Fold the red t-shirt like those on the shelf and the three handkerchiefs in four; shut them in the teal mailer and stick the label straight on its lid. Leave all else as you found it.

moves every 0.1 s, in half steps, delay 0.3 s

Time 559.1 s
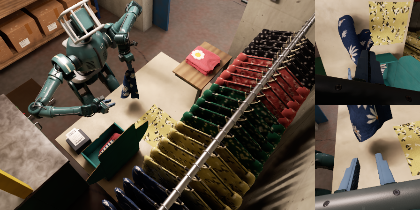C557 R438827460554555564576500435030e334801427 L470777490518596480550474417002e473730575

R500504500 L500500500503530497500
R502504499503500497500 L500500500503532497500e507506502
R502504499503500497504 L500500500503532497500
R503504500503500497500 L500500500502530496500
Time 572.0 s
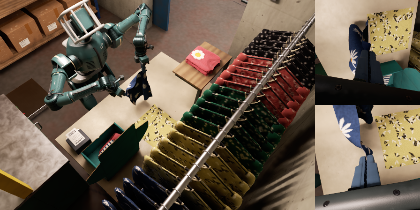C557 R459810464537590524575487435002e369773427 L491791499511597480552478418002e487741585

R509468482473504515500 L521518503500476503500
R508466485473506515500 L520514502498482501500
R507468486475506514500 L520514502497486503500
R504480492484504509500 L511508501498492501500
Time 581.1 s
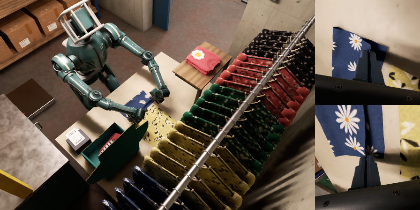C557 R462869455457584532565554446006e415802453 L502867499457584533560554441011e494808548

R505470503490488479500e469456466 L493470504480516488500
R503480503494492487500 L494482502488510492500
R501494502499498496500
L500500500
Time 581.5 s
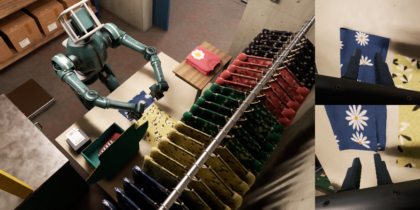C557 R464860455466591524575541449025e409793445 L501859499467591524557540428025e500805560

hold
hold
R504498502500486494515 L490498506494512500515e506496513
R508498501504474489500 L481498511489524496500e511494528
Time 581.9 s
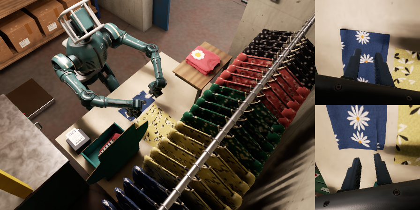C557 R464859455469593522578538450025e408792444 L501857499470593522556536425025e501804561

R510496502504470486500 L478496514488526495500e510496531
R508496501502470487500 L478496514488526495500e510494531
R510496502502470487500 L479496513489526496500e508498528
R510496502502472487500 L479496513489526496500
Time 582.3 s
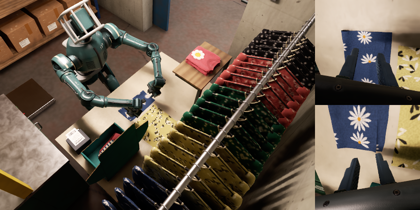C557 R465858455471594520585534461039e407791444 L498857501474594520548531418040e503804566

R510496502504472486500 L479496513488528495500
R510496502504470486500 L478496514488528495500
R510496502502470487500 L479496513489526496500
R511496504502470487506 L478496511489526496506
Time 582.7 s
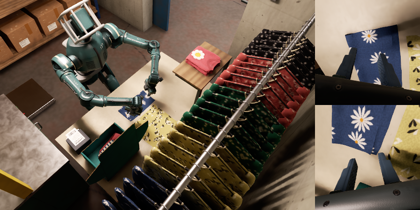C557 R467857456477596516595526482040e406791443 L493856504481597516531521407040e504803571

R514500507502470487500 L475500508490528495500
R515504511502470490500 L475502505490528495500
R516506515501470492500e513498510 L473506499490530495500
R518508519501470492500 L473508496492530494500
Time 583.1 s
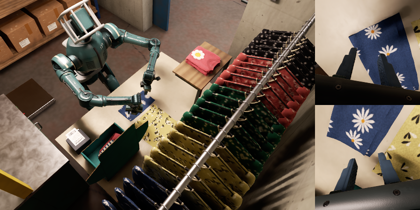C557 R470856456483598513599516505046e406791442 L488855506488599510511512401046e505803576

R518508521499470493500 L471510493493530495500
R518510521499470493500 L472510492493530495500
R520510520501470492500 L472510492492532494500e499498493
R520510520501470492500 L471508493492532494500
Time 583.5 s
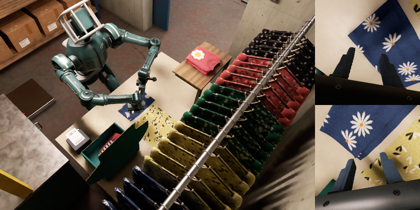C557 R474858460487599511596510528046e408791444 L482856506494600506489505401046e505804576

R518508521499470493500 L471508493493530495500
R521510522499470493500 L471512491493530495500
R526520528500470494500 L468520480495530494500
R530532535500468494500 L463530471496532493500
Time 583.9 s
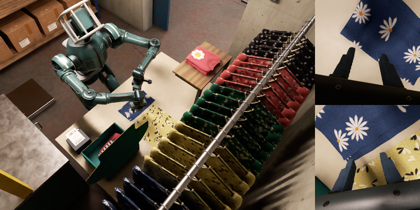C557 R478860464490599508587505549046e411793447 L476858505499600501465500406046e505805574

R532540541499468493500e531520537 L460538463496532495500
R532540541499472493500e531516539 L462540459497530497500
R521526527499482496500e521512527 L475526474497518497500
L492508491499506498500
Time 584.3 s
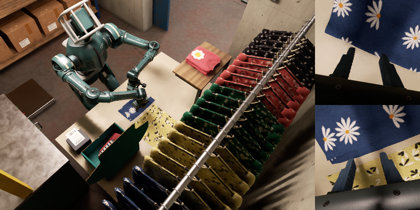C557 R484865471493600506573501569046e417797454 L468864500504600497444499417046e502808566

hold
hold
hold
R500512500 L500512503500498500500
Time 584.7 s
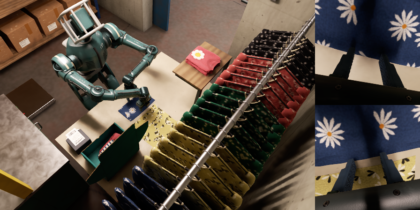C557 R487870476495600505564500576046e419798457 L464868495505600495435499424046e501809562

R500522500498502501500 L500524503502498499500
R500518500 L498520501
hold
L500500500
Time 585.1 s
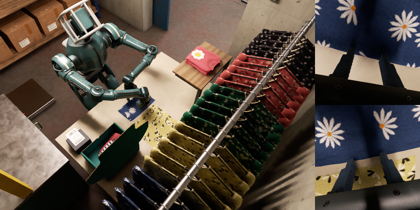C557 R487872476495600505565500576046e419799458 L464870495505600495436500424046e500811562

hold
hold
R499504498502500499500 L500502500
R497506500 L500506500499502498500
R497508500 L502508499
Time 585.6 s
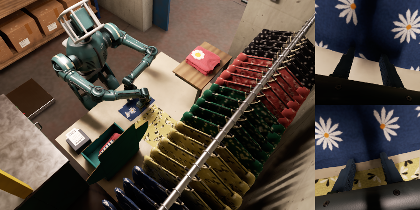C557 R487873476494600504565501576046e419800458 L464872495505600496436500424046e500811562

R500508500 L500506500
R500508500 L500506500
R498506501 L500506500
R500506500 L502506499
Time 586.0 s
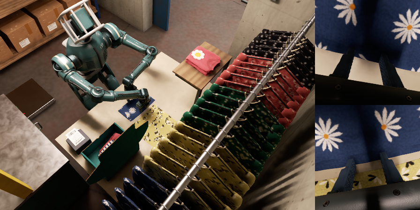C557 R487875475495600505565500576046e419801457 L464873495506600495435500424046e500812562

R500506500 L500506500
R501508502 L500506500
R500508500 L500506500
R500508500 L500508500
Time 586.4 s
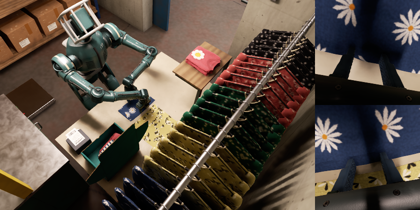C557 R487876476495600505565500576046e419802457 L464874495506600495435500424046e500812562

L502510499
hold
R500508500503498500494 L500508500501500502494
hold
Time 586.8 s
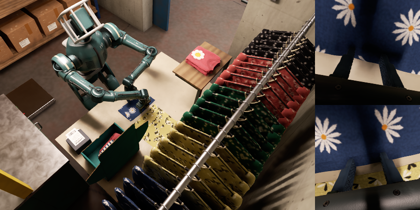C557 R487876476495600504565500576046e419802458 L464875495506600495435500424046e500813563

L500506500
hold
R500508503500500500494 L501506502502500499494
R500506503
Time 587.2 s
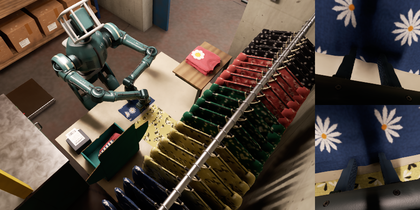C557 R487876475495600505565500576040e419802458 L464875495505600495435499424040e500813563

L501508502
R500506500503500500500
R500506500503500500494 L501506502500498500494
hold
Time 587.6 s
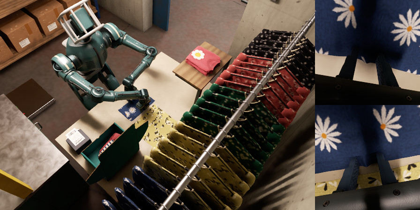C557 R487876476495600504565500576034e419802458 L464875495505600495435500424034e500813562

R500508503
L501508502
R498506501501500502494 L501508502502500499494
hold
R500508500
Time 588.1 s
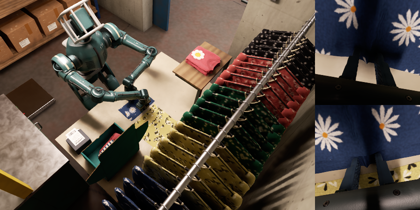C557 R487876476495600504565500576028e419802458 L464875495505600494435499424028e500813563

L503506503
R498508501502500499494 L503506503501500502494
L501508502
hold
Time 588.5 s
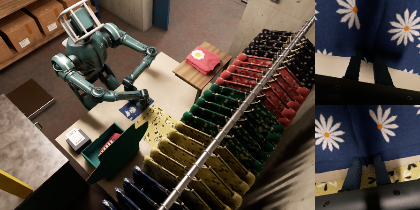C557 R487876476495600505565500576023e419802458 L464875495506600495435500424022e500813562

R501506502 L501508502502500499500
R501508502501500502494 L501506502502500499494
hold
L503508500
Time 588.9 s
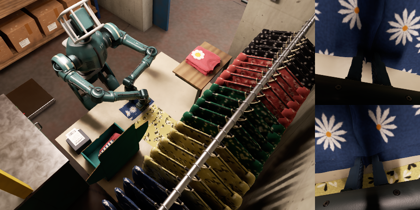C557 R487876476495600505565500576017e419802457 L464875495505600495435499424017e500813563

hold
R498506501500500500494 L503508503500500500495
R498508501501500502494 L503508503500500500495
L501508502
hold
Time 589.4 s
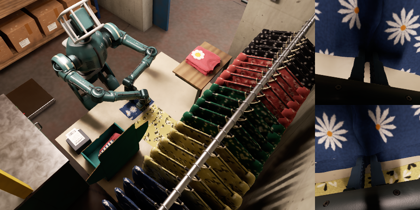C557 R487876476495600504565500576008e419802458 L464875495505600495435499424008e500813563

hold
hold
L500506500
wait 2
L500508500
R500506500
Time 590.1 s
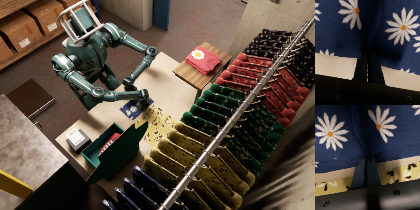C557 R487876476495600505565500576002e419802458 L464875495505600495435499424004e500813563

hold
hold
R500508503 L501506502
hold
hold
L500508500
hold
R500508500
hold
hold
L500506500
hold
hold
L500508500
hold
R500506500
hold
R500508500 L500506500
hold
hold
L500508500
hold
hold
hold
L501506502
hold
L500508500
hold
R500506500
hold
R500508500
L500506500
hold
hold
L500508500
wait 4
L500506500
hold
hold
R500506500 L500508500
hold
hold
R498508501
hold
hold
R500484500 L500484500503498500500
R500460500500498500500 L500460500
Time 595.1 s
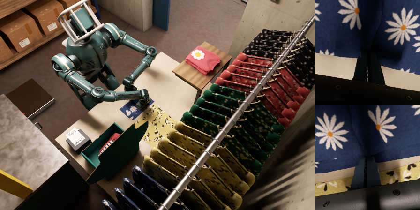C557 R487876476495600505565500576002e419802458 L464875495505600495435500424004e500813563

R500444500 L500444500
R498442501 L500444500
R500444500 L500446500
R499446498500502500500 L500444500
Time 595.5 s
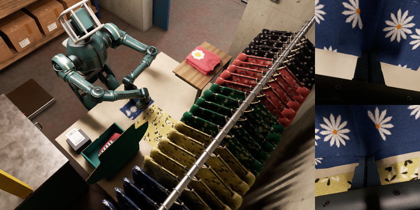C557 R487869476495600505565500576002e418799456 L464867495505600496435500424004e500810562

R497446500 L501444502500502500500
R497446500500504500500e497464497 L503446500500504500500
R499448498500506500500 L503448500500506500500e504468499
R496448495500510500500 L503450503502510499500
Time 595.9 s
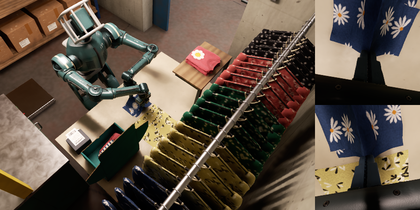C557 R487857476495600505565500576002e417792454 L464855495505600496435500424004e501804562

R492458494503518500500 L508458506502518499500
R488470489503528497500 L511470509503528497500
R487474490503532497500 L513474510503532497500
R485474489503534497500 L513474510503534497500
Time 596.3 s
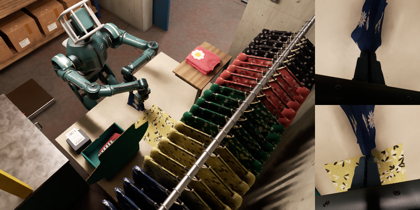C557 R486846475496600506572499570002e416786453 L465844496506600496429501430004e502798562

R484478490502534499500 L513478510503534497500
R485484492502532499500 L515484505502532496500
R484488493503532497500 L515488503500532497500
R481490493503532497500 L514490501500532497500
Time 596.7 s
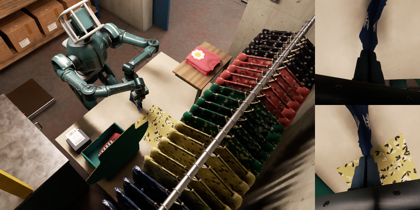C557 R483840472500600508587496549002e411783448 L468839498507600496413504450004e503795564

R481490493502532499500 L513490500500532497500
R482490494500532497500e474482482 L513490500500534497500
R482490494502534496500 L514492501500534497500
R481492493503534497500 L514492501500532497500
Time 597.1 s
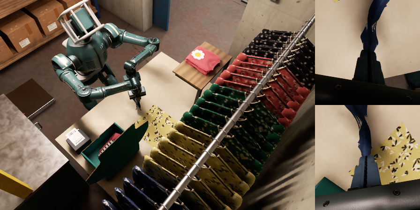C557 R479838471503600509596494527002e406782443 L471836498508600494404506473004e504793566

R481492493502532499500 L514490501500532497500
R481492493502532499500 L513490500499532498500
R480492496502532499500 L513492497499534498500
R480494498500532497500 L513496491500534497500
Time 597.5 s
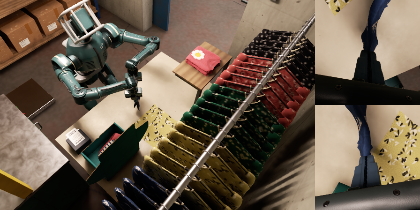C557 R475836470508599509600492501002e400779439 L474834499508599492400508498004e504792569

R482496500500532497500 L512496490497532497500
R480496501500534497500e479484491 L511494488497532497500e500492506
R480496501500534497500 L511496488499532498500
R480494501500532497500 L511496488499534498500
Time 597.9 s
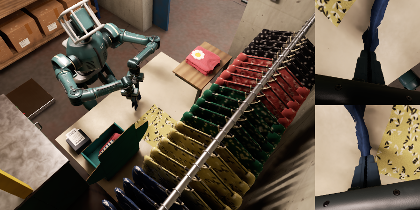C557 R470834469512599507597490477002e395777436 L477833497507599489403510523004e505792570

R479496500500532497500 L511496488499534498500
R480496501500532497500 L511496488497532497500
R480496501500532497500 L510496487497532497500
R482496500500530497500 L511496488499530498500
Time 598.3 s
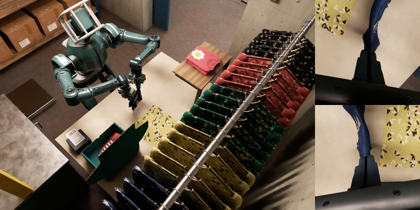C557 R466833469515599503588488453002e390774434 L480832495506599486413511547004e505792571

R489498499499520498500 L506496495499520498500
L502498499
R500500503
hold
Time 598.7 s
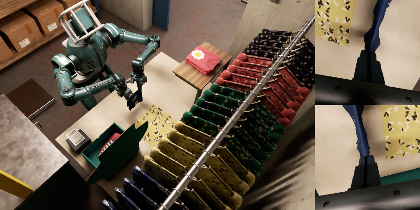C557 R462832469518598499576486436002e387773433 L482831492504599484424514564004e505792571

hold
hold
hold
hold
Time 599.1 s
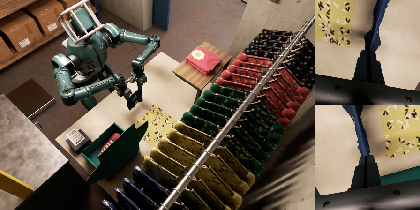C557 R462832470517598499576486436002e388773433 L482831492504599484424514564004e505792571

hold
hold
hold
R500498500
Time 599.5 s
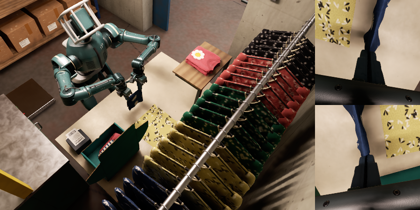C557 R462832470517598499576486436002e388773433 L482831492504599484424514564004e505792571

R500490500e497486500 L500492500e500488500
R500476500e497470500 L500476500e500474500
R500462500e497460500 L500460500e500460500
R500452500e497458500 L500452500e500456500
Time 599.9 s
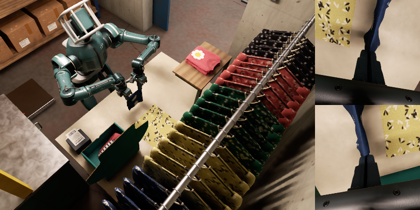C557 R462832470517598499576486436002e387771433 L482830492504599484424514564004e505791571

R500454500e497460500 L500454500e500458500
R500460500e499462498 L500460500e500464500
R500462500e499460498 L500462500e500462500
R500466500e499460498 L500466500e500462500
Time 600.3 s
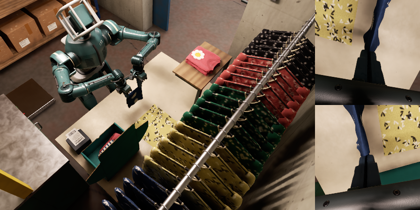C557 R462822470518598499576486436002e387762434 L482820492504599483424514564004e505782571

R500480500e499470498 L500480500e501472502
R500494500
hold
hold
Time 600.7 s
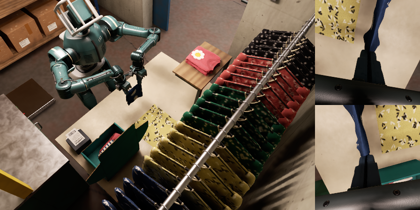C557 R462815470518598499576486436002e387754434 L482813492504599484424514564004e505774571

hold
hold
hold
B500496499
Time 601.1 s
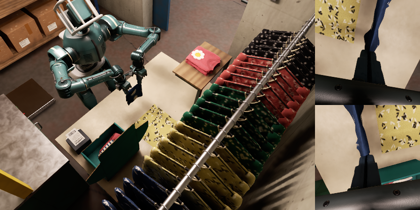C557 R462815470517598499576486436002e387754434 L482813492504599484424514564004e505774571

B501491497
R499500498502500499500 B501485494
B501480492
B501476491
B502472490
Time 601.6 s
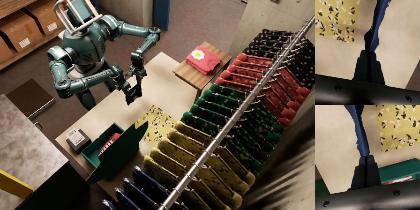C557 R460815467517598499575486436002e384754431 L480813490504599483425514564004e503774567

B502468489
B502466488
B502465487
B502465486
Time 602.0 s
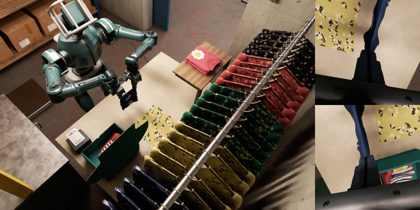C557 R451815456518598499573486433002e373754421 L471813478504599483427514567004e496774553

B502465487
B502467488
B502470489
B501473490
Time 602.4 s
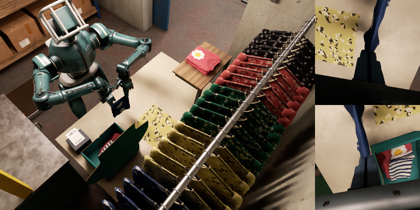C557 R437815441518598498570486430002e358754409 L459813462503599483430514570004e486774536

B501477491
B501482493
B501487495
B501492497
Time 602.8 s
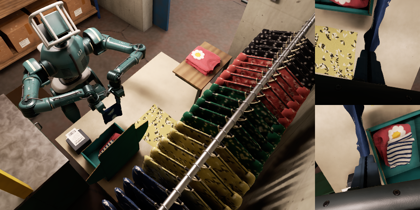C557 R426815429518598498568486428002e346754400 L448813449503599483432514572004e478774524

hold
hold
hold
hold
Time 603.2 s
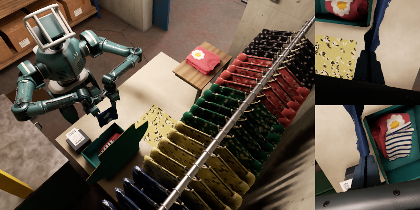C557 R421815424518598497567486427002e342754397 L443813444502599483433514573004e476774519

R499500499
hold
hold
R505498480497498497500 L503498481497498497500
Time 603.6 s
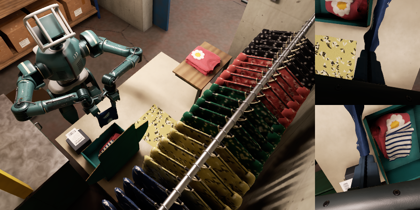C557 R421815424518598497567486427002e342754397 L443813444502599483433514573004e476774519

R510496457494498495500 L507496460494498495500
R509496449494498495500 L506496452494496495500
R511496450494496495500 L506496452494496495500
R512494451494496495500 L507496454493496493500
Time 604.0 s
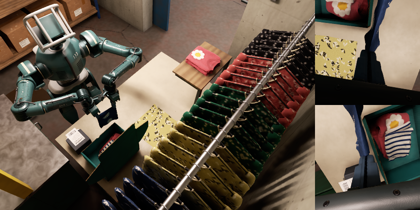C557 R422815421519598496568484428002e341755397 L444813442504598482432516572004e475774517

R511494450493496493500 L508496456493498493500
R511494450493496493500 L508496453494498495500
R511496453494498495500 L508496453494496495500
R511496453494498495500e496500499 L507496454493496493500
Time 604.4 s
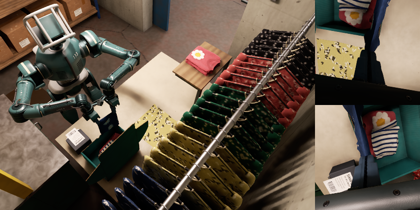C557 R424814410523597492569478431002e338756396 L445812431509597477431522569004e472773510

R512498451493496493500e491502498 L508496456493496493500
R512500451494496492500e494504497 L509500454493496493500
R512504451495498493500 L511504453494498495500
R515504451494498495500 L512506454494498495500
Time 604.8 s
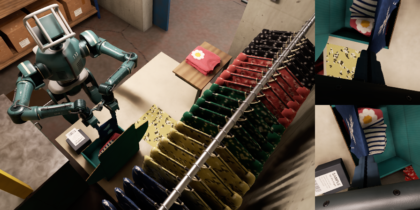C557 R426813399528595488569471434002e337757395 L447812421513595473431528566004e468772503

R515504454494498495500 L512506454494496495500
R515504454495496493500 L511504456494496495500
R514504453495496493500 L509504454493498493500
R514504453494498495500 L511506453494498492500
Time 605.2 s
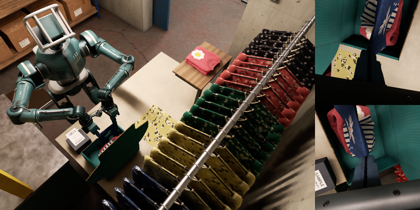C557 R429814388532593484569465437002e337759395 L449812411518594470431534563004e463772497

R515506454494498495500 L514506456495498493500
R520514461495498493500 L515512463496498496500
R521522468496498496500 L520522469496498496500e484502485
R523530475496500496500e519512503 L523532475496500496500
